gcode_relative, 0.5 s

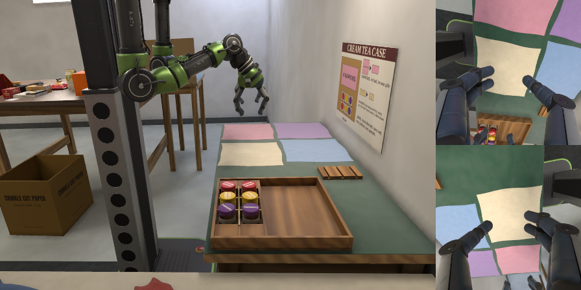R 416 -64 208, 0 0 -100, -100 7 0, 50, tips 0 -34 145, 12 33 147, -12 33 146. L 417 116 211, 0 0 -100, 100 7 0, 45, tips 0 32 146, 12 -30 146, -12 -31 146. Base. Camera 372 -1144 487, -7 93 -35, 100 6 -5

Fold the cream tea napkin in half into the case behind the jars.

T1 G91 G1 X-0.1 Y0.2 Z-51.5 A0.0 B0.0 C0.0 S51.0
T2 G91 G1 X-0.3 Y-0.1 Z-51.1 A0.0 B0.0 C0.0 S44.6
